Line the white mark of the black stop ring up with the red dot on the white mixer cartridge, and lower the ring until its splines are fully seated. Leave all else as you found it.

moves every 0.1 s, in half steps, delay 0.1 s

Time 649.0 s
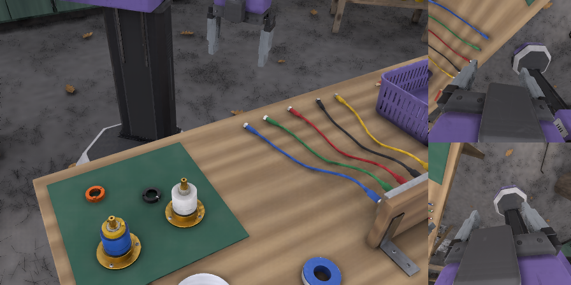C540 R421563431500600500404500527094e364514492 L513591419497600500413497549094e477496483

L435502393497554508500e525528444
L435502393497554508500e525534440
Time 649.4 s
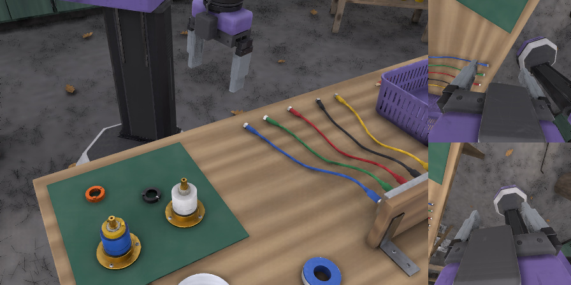C540 R421563431500600500404500527094e364514492 L501591400492600501434494575094e482502472

L435510393493554511460
L437514393493554511460
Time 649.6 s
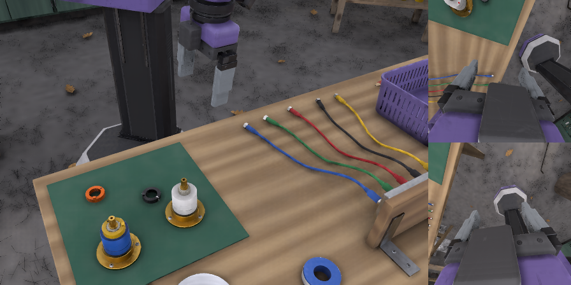C540 R421563431500600500404500527094e364514492 L495592391489599502447493585062e484506466

L435522395491554511486
L437532397489552511500
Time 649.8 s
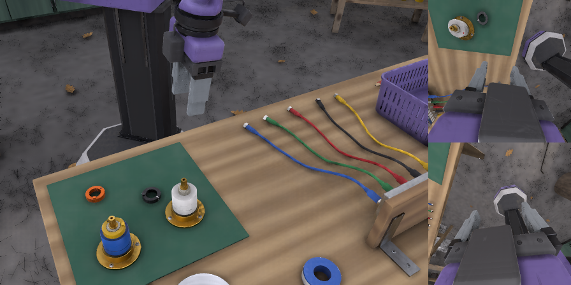C540 R421563431500600500404500527094e364514492 L490593381486599502463493592048e486513459

L442548403489552511500
L446564410489552509500
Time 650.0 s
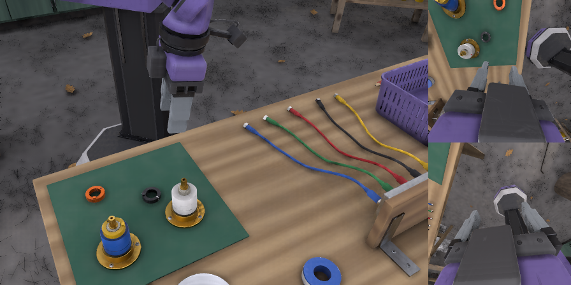C540 R421563431500600500404500527094e364514492 L484597372483599502478495597048e487522453

L458576427490546505500
L470582448490536503500
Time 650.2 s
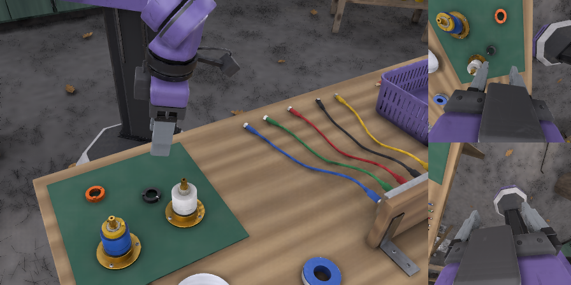C540 R421563431500600500404500527094e364514492 L480603365481598502494497600048e486533447

L483574469492524501500
L493560485
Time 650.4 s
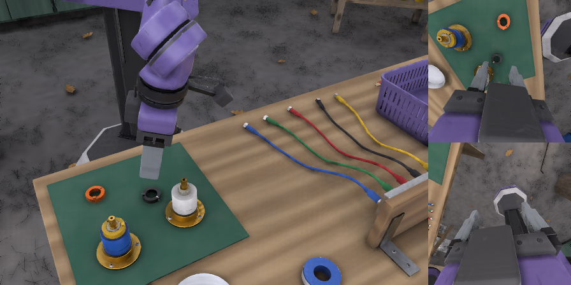C540 R421563431500600500404500527094e364514492 L478610362481598502502499600048e486541444

L498538494
L500520498
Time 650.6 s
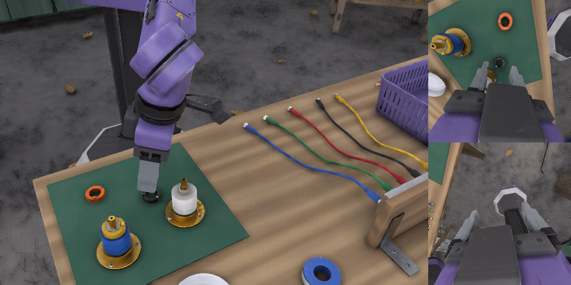C540 R421563431500600500404500527094e364514492 L478614361481598501504500600048e486544443

hold
hold
